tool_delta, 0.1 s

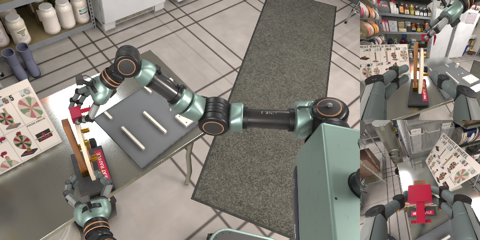R -254 731 526, -66 70 -27, -38 0 93, 37, tips 0 -28 145, 12 26 146, -12 26 146. L -202 776 338, -36 25 90, 93 0 37, 45, tips 0 32 145, 12 -31 146, -12 -30 146. Base. Camera 1127, 6 81 58, 100 -8 0

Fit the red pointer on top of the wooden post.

R508500509500500500485t500531487i500475491m500477492 L500500500500500500501t500500500i500500500m500501500
